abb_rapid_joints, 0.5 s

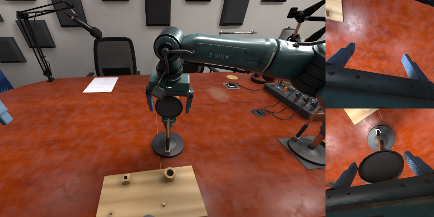R joints 105 22 -92 92 -86 92 -99, 495 -64 252, 18 -5 -98, 20 98 -1, 110. L joints 132 71 -111 100 -74 107 -152, 402 399 314, 0 0 -100, 0 100 0, 110. Torso joints 330. Base. Camera 117 -8 524, 81 -7 -58, -9 -100 0
T_ROB_R: MoveAbsJ [105.5,22.2,-92.0,91.6,-86.3,92.3,-99.5], vmax, fine, tool0;
T_ROB_R: g_MoveTo 110.0;
T_ROB_L: MoveAbsJ [132.1,71.4,-110.5,99.7,-73.9,107.1,-151.6], vmax, fine, tool0;
T_ROB_L: g_MoveTo 110.0;
Set_torso [330.3];
Set_base [0.0,0.0,0.0];

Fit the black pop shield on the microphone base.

T_ROB_R: MoveAbsJ [112.6,20.8,-86.8,89.3,-79.5,100.2,-98.2], vmax, fine, tool0;
Set_base [-0.2,0.0,0.0];
